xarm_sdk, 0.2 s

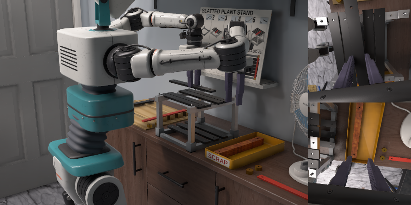R 466 -258 232, 0 0 -100, 7 -100 0, 42. L 473 0 246, 0 1 -100, 99 13 0, 29. Base. Camera -528 -1361 642, 49 83 -27, 86 -51 -2
right.set_servo_cartesian([466.4, -258.1, 231.7, -179.7, 0.2, 4.0])
right.set_gripper_position(278)
left.set_servo_cartesian([472.6, 0.0, 246.1, -179.9, -0.4, 97.4])
left.set_gripper_position(191)
base.move(0.0, 0.0, 0.0)

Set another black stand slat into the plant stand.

right.set_servo_cartesian([466.4, -257.8, 231.8, -179.7, 0.2, 4.0])
left.set_servo_cartesian([472.9, -15.4, 246.1, -180.2, 0.3, 93.9])
left.set_gripper_position(2)
